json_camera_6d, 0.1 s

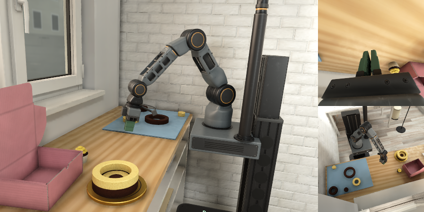R -138 100 1155, -22 95 20, 28 26 -93, 6. Base. Camera 475, 5 -97 -23
{"arm": {"position": [-0.138, 0.100, 1.155], "rotation": [0.934, 0.154, 0.322, 0.277, 0.256, -0.926], "gripper": 0.006}, "base": [0.000, 0.000, 0.000]}

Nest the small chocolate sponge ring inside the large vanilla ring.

{"arm": {"position": [-0.137, 0.088, 1.212], "rotation": [0.955, 0.179, 0.235, 0.183, 0.264, -0.947], "gripper": 0.008}, "base": [0.000, 0.000, 0.000]}
